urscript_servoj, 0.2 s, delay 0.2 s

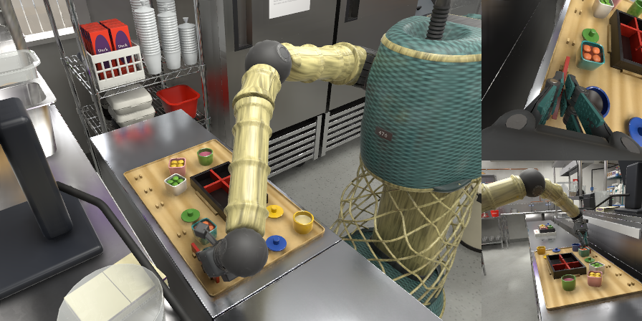R joints 111 -8 46 61 109 99 144, 866 40 42, -1 -68 -73, -100 1 0, 7. Torso joints 585. Base. Camera 1124 587 739, -45 -68 -57, -82 57 -4
servoj([1.9352, -0.1364, 0.8036, 1.0575, 1.8995, 1.7354, 2.5133])
rq_move(239)
set_torso([0.585])
set_base([0.000, 0.000, 0.0000])

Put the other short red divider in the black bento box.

servoj([1.9973, -0.1116, 0.8207, 1.1177, 1.8959, 1.7380, 2.4826])
rq_move(255)
